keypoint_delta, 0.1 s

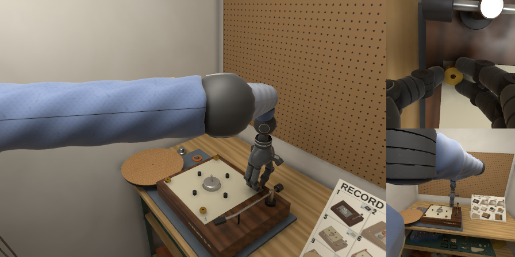R 227 679 802, 0 100 0, -81 0 -58, 12, tips 0 -18 176, 15 16 178, -15 17 178. Base. Camera 796, -2 47 88, 100 5 0

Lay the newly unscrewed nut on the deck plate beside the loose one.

R499486500490501492509501506t500514494i500491496m500489496 B500500500
